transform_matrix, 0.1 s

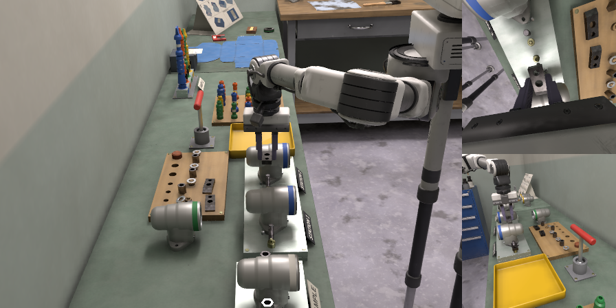R 583 -23 130, 0 0 -100, 100 -6 0, 25. Base. Camera 600 1145 746, 6 -88 -46, -100 -4 -5
matrix: 0.056 0.998 0.004 0.583 0.998 -0.056 -0.005 -0.023 -0.005 0.004 -1.000 0.130; gripper: 0.025
base: 0.000 0.000 0.000

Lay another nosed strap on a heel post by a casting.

matrix: -0.005 1.000 0.004 0.581 1.000 0.005 -0.005 -0.021 -0.005 0.004 -1.000 0.096; gripper: 0.000
